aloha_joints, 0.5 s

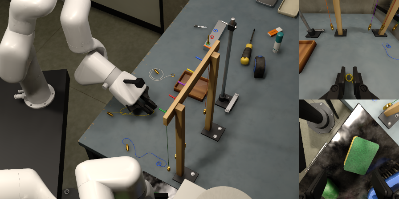R joints 31 -15 -22 132 -4 60 -83, 461 -267 970, 4 5 -100, 100 9 4, 89. L joints 9 22 0 158 -26 -61 0, 502 151 864, 72 -49 -49, -56 -83 0, 16. Camera 535 -699 2092, -2 58 -81, 100 -6 -6
[0.152, 0.379, 0.000, 2.756, -0.451, -1.057, 0.007, 0.18, 0.541, -0.267, -0.377, 2.302, -0.066, 1.042, -1.454, 1.00]

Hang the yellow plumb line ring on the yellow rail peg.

[0.135, 0.215, -0.013, 2.826, -0.522, -1.021, -0.002, 0.13, 0.541, -0.266, -0.378, 2.301, -0.066, 1.042, -1.454, 1.00]
